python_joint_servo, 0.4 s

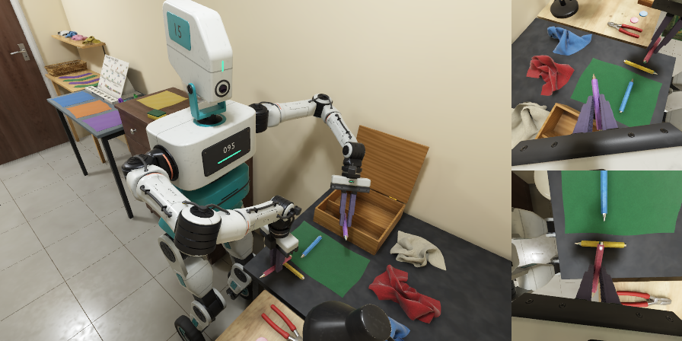R joints 97 13 -115 106 91 -66 13, 366 -19 62, -1 -1 -100, 98 -19 -1, 15. L joints 86 73 -96 111 98 -52 -25, 471 246 130, 26 -44 -86, -86 -51 0, 15. Torso joints 368. Base. Camera 717 -525 883, -54 62 -58, 75 66 0
right.servo_j([1.699, 0.221, -2.003, 1.849, 1.593, -1.156, 0.220])
right.gripper.move(0.015)
left.servo_j([1.496, 1.266, -1.679, 1.941, 1.710, -0.913, -0.443])
left.gripper.move(0.015)
torso.move(0.368)
base.move(0.000, 0.000, 0.000)

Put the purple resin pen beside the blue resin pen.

right.servo_j([1.701, 0.221, -2.001, 1.850, 1.595, -1.157, 0.219])
right.gripper.move(0.010)
left.servo_j([1.479, 1.213, -1.736, 1.968, 1.773, -0.902, -0.668])
left.gripper.move(0.010)
torso.move(0.367)
